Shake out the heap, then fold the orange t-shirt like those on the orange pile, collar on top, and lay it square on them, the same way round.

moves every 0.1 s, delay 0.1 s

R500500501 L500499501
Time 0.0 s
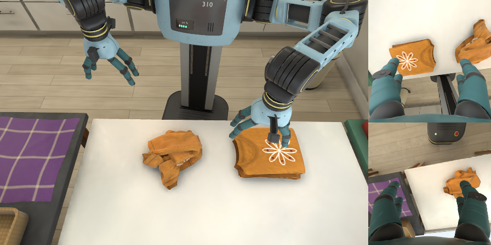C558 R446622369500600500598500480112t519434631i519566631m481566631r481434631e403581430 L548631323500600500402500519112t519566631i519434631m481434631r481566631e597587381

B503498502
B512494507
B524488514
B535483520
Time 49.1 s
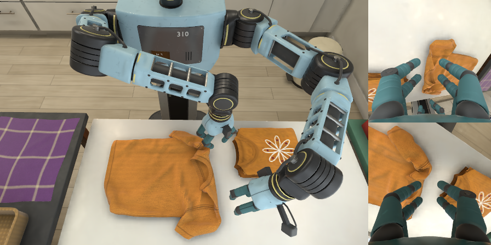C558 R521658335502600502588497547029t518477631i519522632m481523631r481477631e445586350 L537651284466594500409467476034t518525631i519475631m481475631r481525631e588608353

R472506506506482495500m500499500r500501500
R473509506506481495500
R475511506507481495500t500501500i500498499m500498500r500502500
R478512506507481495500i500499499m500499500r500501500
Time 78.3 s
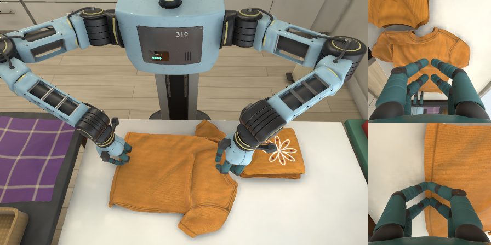C558 R444684330509600499599491491000t518492628i519502627m481505628r481494628e377604368 L528653312479598500498500400004t518510631i519490631m481490631r481510631e597603362

R504491501500500507500t500497500i500505501m500503500r500498500
R503495500500500506500t500483502i500522504m500520503r500481503
R502498500t500483502i500523504m500521503r500480503 L500499501
R501499501t500486502
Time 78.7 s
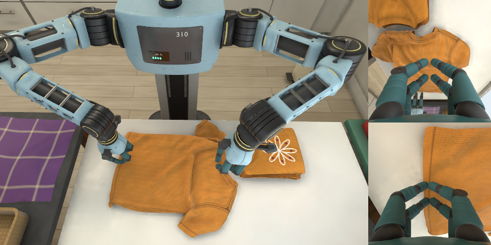C558 R445682330502600500600498491012t518484630i519512629m481513629r481487629e380602365 L528653312479598500498500400004t518510631i519490631m481490631r481510631e597603362

R500500501m500509501
R500504501
R500508501e504500496
R500510501
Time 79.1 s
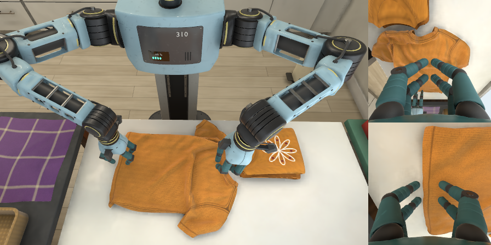C558 R445682330502600500600498491035t518474631i519526631m481526631r481474631e381602365 L528653312479598500498500400004t518510631i519490631m481490631r481510631e597603362

R500509501
R500506501
hold
R499503501
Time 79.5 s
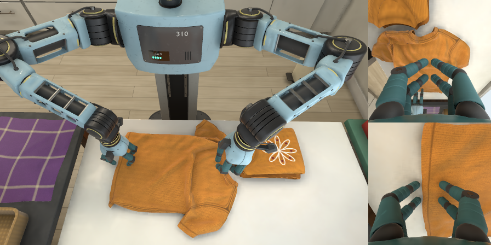C558 R445685330502600499600498491035t518474631i519525631m481525631r481474631e381602364 L528653312479598500498500400004t518510631i519490631m481490631r481510631e597603362

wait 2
Rt500503499i500496499m500496499r500504499
Rt500509498i500487497m500487497r500513497
Rt500514496i500479493m500479493r500521493
Rt500513496i500479493m500479493r500521493
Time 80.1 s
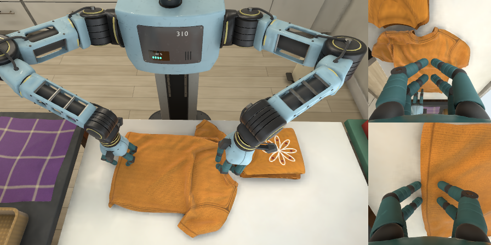C558 R445685330502600499600498491019t518482629i519516628m481516629r481484629e381602364 L528653312479598500498500400004t518510631i519490631m481490631r481510631e597603361

Rt500505499i500492498m500492498r500508498
Rt500498502i500504503m500504503r500496503
Rt500496503i500508505m500505503
R500501501t500495503i500509505m500507504r500494503
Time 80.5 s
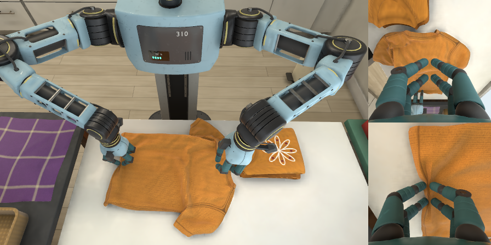C558 R445685330502600500600498491009t518486629i519511628m481511628r481488628e381602364 L528653312479598500498500400004t518510631i519490631m481490631r481510631e597603362

Rt500497502i500504503m500504503r500498502
Rt500501500i500497500m500497500r500505499
Rt500508498i500488496m500488496r500514495
Rt500515494i500479490m500479490r500523489
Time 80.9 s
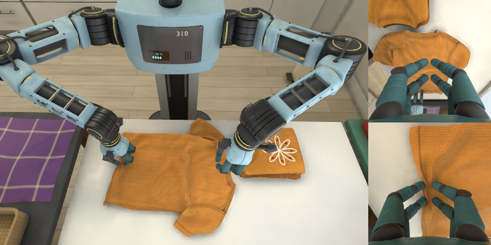C558 R445685330502600500600498491008t518486630i519509628m481510628r481490629e381602364 L528653312479598500498500400004t518510631i519490631m481490631r481510631e597603361

R499503501t500518492i500475486m500475486r500526485
R500503501t500517492i500478487m500475486r500526485
Ri500478486m500474485r500526484
Ri500477486r500527484
R499504501t500517491m500474484r500527483
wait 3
R498501501501500499500
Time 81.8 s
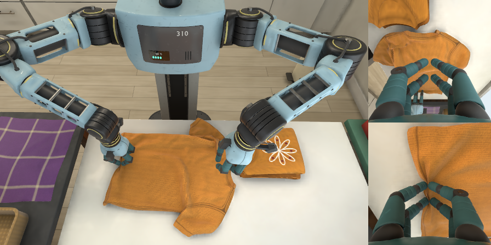C558 R445685330502600499600498491000t518489629i519505627m481507628r481491629e381602364 L528653312479598500498500400004t518510631i519490631m481490631r481510631e597603361

R496498500501499498500
R494494500500499497500
R491490500500499496500
R489491500499498495500t500518491
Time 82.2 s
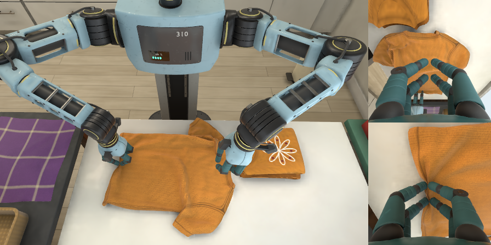C558 R443684330505600500600495492000t518489629i519505627m481507628r481491629e379602367 L528653312479598500498500400004t518510631i519490631m481490631r481510631e597603362

R487494499499498494500
R485498499500498494500
R483499498500498494500
R481500498500498495500
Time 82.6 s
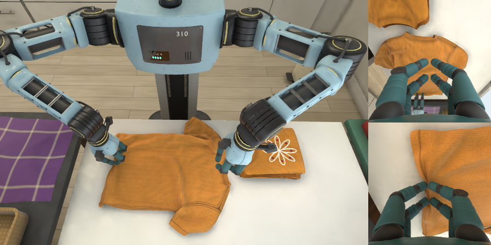C558 R439682329512599500599488494000t518489629i519505627m481507628r481491629e374604373 L528653312479598500498500400004t518510631i519490631m481490631r481510631e597603362

R480500498500498495500
R480500499500498495500
R481499499500498495500
R484499499499498496500
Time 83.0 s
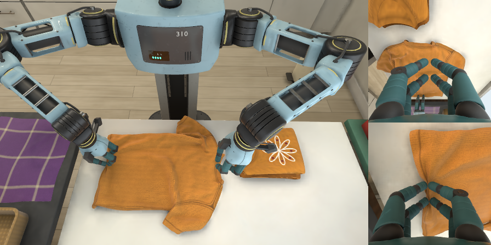C558 R432682329518598500598482496000t518489629i519505627m481507628r481492629e369606380 L528653312479598500498500400004t518510631i519490631m481490631r481510631e597603362

R487499499
hold
R497500500500500499500
hold
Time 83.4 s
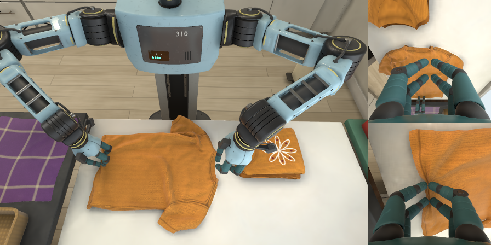C558 R429682328520598499598479498000t518489629i519505627m481508628r481492629e368607383 L528653312479598500498500400004t518510631i519490631m481490631r481510631e597603362

hold
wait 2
R498500501t500516492i500479487m500477486r500525485
R496501501t500514494i500482490m500479489r500522488
R494502501t500509496i500489494m500486493r500515492
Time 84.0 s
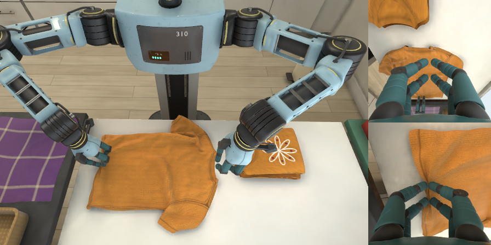C558 R428682328521598500598479498000t518489629i519505627m481508628r481492629e367608384 L528653312479598500498500400004t518510631i519490631m481490631r481510631e597603362

R493501501t500498500i500504501m500501500r500500499
R494500501t500491502i500515503m500512502r500489502
R495498501t500489502i500517504m500514503r500487502
Rm500514502r500487502
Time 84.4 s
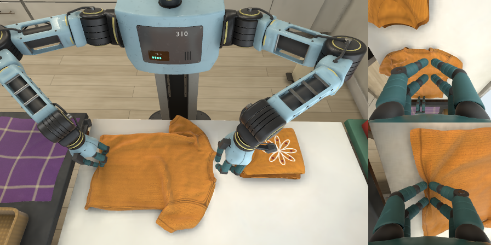C558 R426683328521598500598479498011t518485630i519512629m481512629r481487629e367608385 L528653312479598500498500400004t518510631i519490631m481490631r481510631e597603362

Rt500496501i500507502m500507501r500493501
Ri500502500m500502500r500498500
hold
hold
R499494502500498501500 L498500508500502499500t500501500i500499500m500499500r500501500
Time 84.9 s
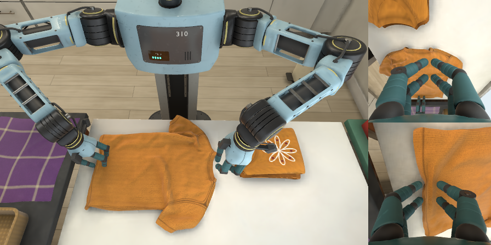C558 R426683328521598500598479497026t518479631i519521631m481522631r481479631e367608385 L528653312479598500498500400004t518510631i519490631m481490631r481510631e597603362

R498488502499496501500t500499500i500501500m500501500r500499500 L495501515499504498500t500503500i500497500m500497500r500503500
R496479503498493502500 L491502525499507497500
R496474504498490502500t500498500i500502500m500502500r500498500 L488502533498510496500t500504500i500496500m500496500r500504500
R497476506498487503500 L486503536498511496500
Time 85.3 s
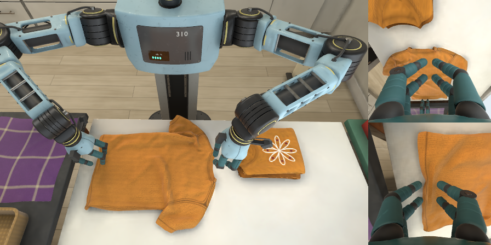C558 R424677329519598499598481505028t518477631i519522631m481522631r481478631e366607387 L525654319482598500491498400010t518513632i519487631m481487631r481513631e598602362

R499480506498484503500 L485504536498511497500t500503500i500497500m500497500r500503500
R501486506498482503500 L486504534498510497500
R502489507498481503500i500501500 L486504532499509498500t500502500i500498500m500498500r500502500
R503491509497480503500e501494500 L486504530499508498500m500498500
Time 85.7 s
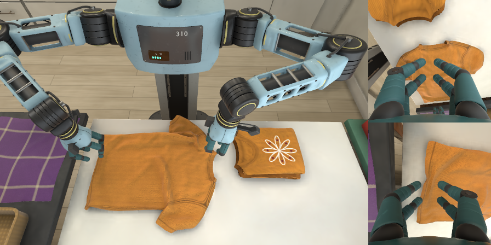C558 R424671331516599500596484525031t518477631i519523631m481523631r481477631e366606388 L520655330486599499479496402015t518516632i519484631m481485631r481515631e598602362

R504491510497480503500t500499500m500501500r500499500 L486505528499508498500t500502500i500498500m500498500r500502500e494495495
R504492511498480502500 L487505526498508498500m500498500r500502500
R505493512498480502500 L487505525498508498500t500502500i500498500m500498500r500503500
R505495513498480502500 L488504523498508498500m500498500r500502500
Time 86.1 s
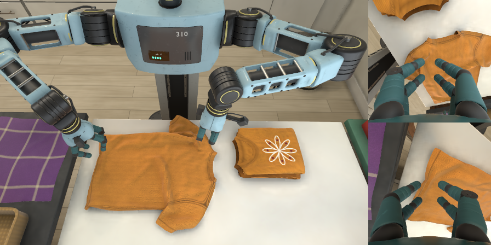C558 R425669334513599501588488547032t518476631i519524631m481524631r481476631e366605389 L516657339488599498470495405019t518518632i519483631m481483631r481518631e596600360

R505495513497480503500i500501500r500499500 L488505523498508498500t500502500i500498500m500498500r500502500
R505495513497480503500 L488505522498509498500m500498500
R505496514498480503500m500501500 L489505522498509498500t500502500i500497500m500498500r500502500
R506497514498480502500 L490506521499508498500i500498500m500498500
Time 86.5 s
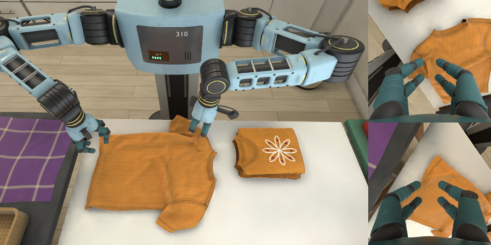C558 R427667338509600500574493567033t518476631i519524631m481524631r481475631e365605389 L511659346491600496460493409023t518520632i519481631m481480631r481519631e592599357

R506498513498480502500 L490506521499508498500t500502500i500498500m500498500r500502500
R505499513498480502500 L491507521499507498500
R505500513499480503500t500499500i500501500r500499500 L491507521499507499500i500499500r500502500
R505501512499480503500 L492508520499507499500m500499500
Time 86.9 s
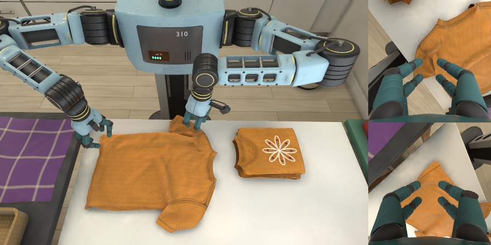C558 R429667343507600500556496582033t518475631i519525631m481525631r481475631e365605390 L508661353493600496452493413027t518522632i519479631m481479631r481521631e588599354

R505501512499479502500 L492509520500507499500t500501500i500498500m500499500
R505502512499479502500 L493510519500507498500m500499500
R505503513500480502500m500501500 L493511519500506498500m500498500r500501500
R505504513500480502500 L493512518500506498500m500499500
